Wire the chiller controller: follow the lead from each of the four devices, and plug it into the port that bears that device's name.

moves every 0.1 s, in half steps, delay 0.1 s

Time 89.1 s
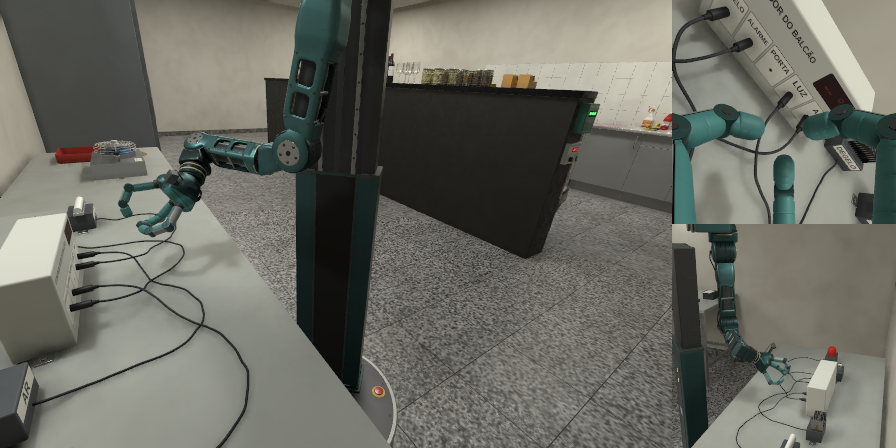C525 R396577407435548442425472561036t500474636i522513636m477513637e482539428

R521474515497498510500
R512486508499500504500
hold
hold
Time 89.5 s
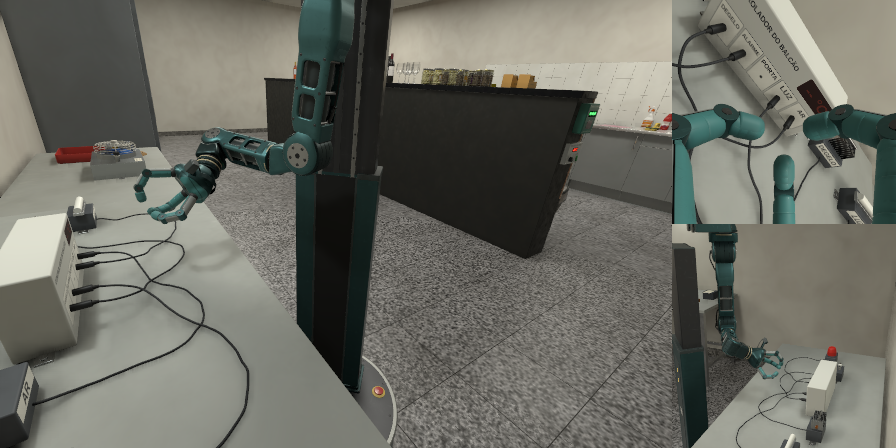C525 R401571410431540439428468561036t500474636i522513636m477513637e487539427

hold
hold
hold
hold
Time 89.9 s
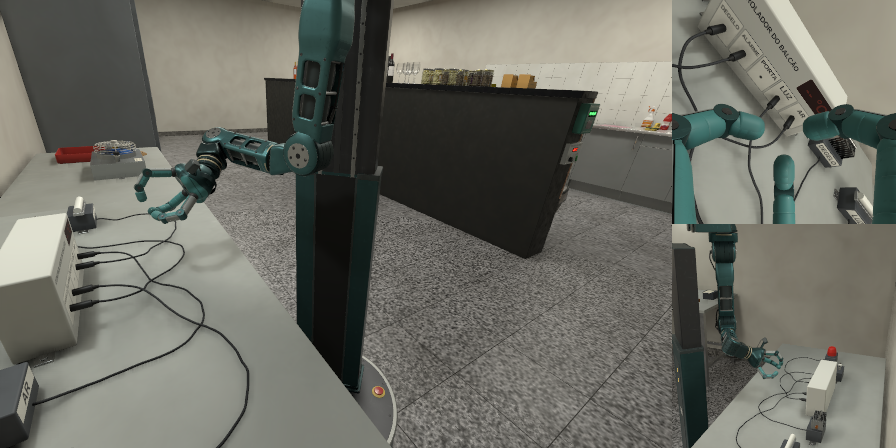C525 R401571410431540439428468561036t500474636i522513636m477513637e487540427

hold
hold
hold
hold
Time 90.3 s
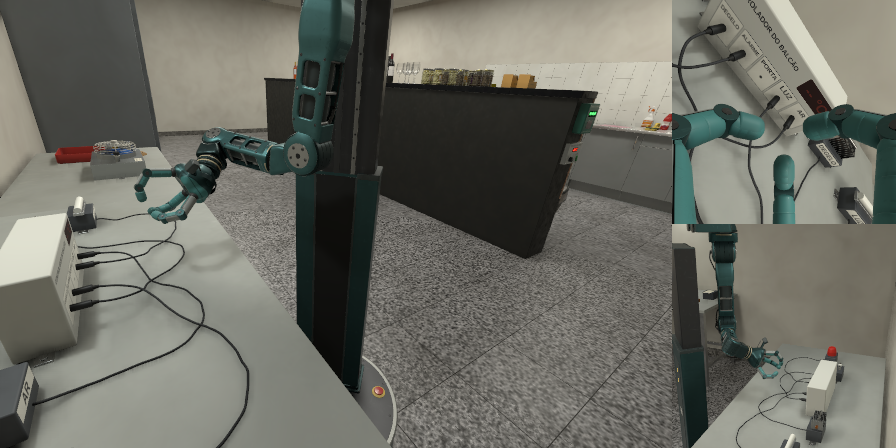C525 R401571410431540439428468561036t500474636i522513636m477513637e487540427

done
